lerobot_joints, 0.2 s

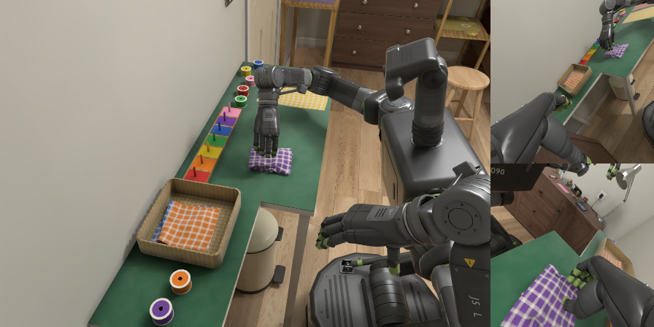R joints 92 55 -59 109 114 -83 -37, 448 -169 883, 0 1 -100, -5 100 1, 28, tips 15 25 124, 21 68 126, 4 68 125, -12 68 122, -28 71 109. L joints 126 84 -43 118 123 -110 20, 286 335 1083, 0 0 -100, -86 52 0, 96, tips 15 12 123, 21 -106 124, 4 -106 125, -13 -107 122, -28 -104 102. Torso joints 132. Base. Camera 446 702 1598, 7 -74 -67, -100 -9 -1
{"right_j1.pos": 92.0, "right_j2.pos": 55.2, "right_j3.pos": -58.5, "right_j4.pos": 109.2, "right_j5.pos": 113.5, "right_j6.pos": -82.8, "right_j7.pos": -37.5, "right_grip.pos": 29, "right_thumb_x.pos": 15.1, "right_thumb_y.pos": 25.1, "right_thumb_z.pos": 124.1, "right_index_x.pos": 21.1, "right_index_y.pos": 68.4, "right_index_z.pos": 125.5, "right_middle_x.pos": 3.8, "right_middle_y.pos": 68.4, "right_middle_z.pos": 125.3, "right_ring_x.pos": -12.1, "right_ring_y.pos": 68.4, "right_ring_z.pos": 121.6, "right_little_x.pos": -27.8, "right_little_y.pos": 71.0, "right_little_z.pos": 109.1, "left_j1.pos": 126.2, "left_j2.pos": 83.9, "left_j3.pos": -42.7, "left_j4.pos": 118.4, "left_j5.pos": 123.2, "left_j6.pos": -109.7, "left_j7.pos": 20.4, "left_grip.pos": 100, "left_thumb_x.pos": 15.1, "left_thumb_y.pos": 12.0, "left_thumb_z.pos": 123.1, "left_index_x.pos": 21.1, "left_index_y.pos": -105.7, "left_index_z.pos": 124.2, "left_middle_x.pos": 4.0, "left_middle_y.pos": -106.2, "left_middle_z.pos": 125.3, "left_ring_x.pos": -12.5, "left_ring_y.pos": -106.9, "left_ring_z.pos": 121.5, "left_little_x.pos": -28.1, "left_little_y.pos": -104.4, "left_little_z.pos": 102.2, "t1.pos": 132.0, "forward.pos": 0.0, "left.pos": 0.0, "turn_left.pos": 0.0}

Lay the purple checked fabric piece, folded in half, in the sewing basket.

{"right_j1.pos": 91.0, "right_j2.pos": 59.6, "right_j3.pos": -57.0, "right_j4.pos": 108.9, "right_j5.pos": 115.0, "right_j6.pos": -84.5, "right_j7.pos": -40.1, "right_grip.pos": 29, "right_thumb_x.pos": 14.4, "right_thumb_y.pos": 24.5, "right_thumb_z.pos": 124.5, "right_index_x.pos": 21.1, "right_index_y.pos": 68.9, "right_index_z.pos": 125.6, "right_middle_x.pos": 3.9, "right_middle_y.pos": 67.9, "right_middle_z.pos": 125.5, "right_ring_x.pos": -12.1, "right_ring_y.pos": 68.2, "right_ring_z.pos": 121.6, "right_little_x.pos": -27.7, "right_little_y.pos": 70.5, "right_little_z.pos": 109.1, "left_j1.pos": 126.2, "left_j2.pos": 83.9, "left_j3.pos": -42.7, "left_j4.pos": 118.4, "left_j5.pos": 123.1, "left_j6.pos": -109.7, "left_j7.pos": 20.3, "left_grip.pos": 100, "left_thumb_x.pos": 15.1, "left_thumb_y.pos": 12.0, "left_thumb_z.pos": 123.1, "left_index_x.pos": 21.1, "left_index_y.pos": -105.7, "left_index_z.pos": 124.2, "left_middle_x.pos": 4.0, "left_middle_y.pos": -106.2, "left_middle_z.pos": 125.3, "left_ring_x.pos": -12.5, "left_ring_y.pos": -106.9, "left_ring_z.pos": 121.5, "left_little_x.pos": -28.1, "left_little_y.pos": -104.4, "left_little_z.pos": 102.2, "t1.pos": 132.0, "forward.pos": 0.0, "left.pos": 0.0, "turn_left.pos": 0.0}
